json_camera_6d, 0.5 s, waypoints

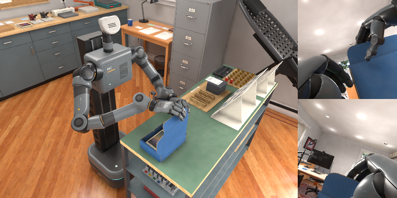R 162 84 1065, 75 60 27, 52 -28 -81, 29, tips 17 24 123, 26 70 124, 6 69 125, -15 69 121. L 181 94 1193, 18 92 -36, -45 40 80, 29, tips 17 -24 124, 26 -69 125, 6 -69 124, -15 -69 121. Base. Camera 1786, 1 -81 -59
{"right": {"position": [0.162, 0.084, 1.065], "rotation": [0.409, -0.748, 0.522, 0.519, -0.280, -0.808], "gripper": 0.029, "thumb": [0.017, 0.024, 0.123], "index": [0.026, 0.070, 0.124], "middle": [0.006, 0.069, 0.125], "ring": [-0.015, 0.069, 0.121]}, "left": {"position": [0.181, 0.094, 1.193], "rotation": [-0.878, -0.019, -0.478, -0.445, 0.399, 0.802], "gripper": 0.029, "thumb": [0.017, -0.024, 0.124], "index": [0.026, -0.069, 0.125], "middle": [0.006, -0.069, 0.124], "ring": [-0.015, -0.069, 0.121]}, "base": [0.000, 0.000, 0.000]}

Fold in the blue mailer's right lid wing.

{"right": {"position": [0.157, 0.079, 1.062], "rotation": [0.412, -0.749, 0.519, 0.519, -0.275, -0.809], "gripper": 0.030, "thumb": [0.016, 0.023, 0.124], "index": [0.026, 0.069, 0.125], "middle": [0.006, 0.070, 0.124], "ring": [-0.015, 0.069, 0.121]}, "left": {"position": [0.181, 0.094, 1.193], "rotation": [-0.878, -0.019, -0.478, -0.445, 0.399, 0.802], "gripper": 0.029, "thumb": [0.018, -0.024, 0.123], "index": [0.026, -0.069, 0.125], "middle": [0.006, -0.069, 0.124], "ring": [-0.015, -0.070, 0.121]}, "base": [0.000, 0.000, -0.001]}
